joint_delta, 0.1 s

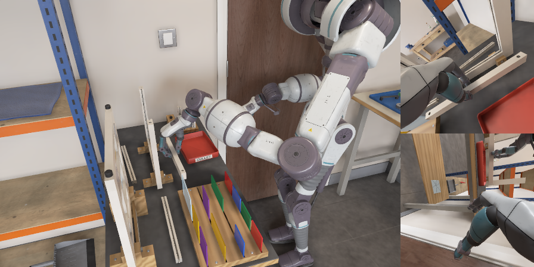R joints -38 6 -5 134 -28 -38 -25, 300 -269 -19, 37 -63 -69, 86 52 -1, 119, tips 21 -14 152, 30 130 154, 6 130 154. L joints 44 32 -57 107 14 -84 64, 647 77 59, 0 0 -100, -99 -13 0, 13, tips 21 -44 155, 31 -78 156, 4 -77 156. Torso joints 568. Base. Camera 643 1110 774, -9 -85 -53, -99 13 -4

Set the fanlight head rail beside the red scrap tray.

R499500500499500500500500t500500500i500500500m500500500 L498501498497498505502487t502471489i499516495m502515494 B500500500
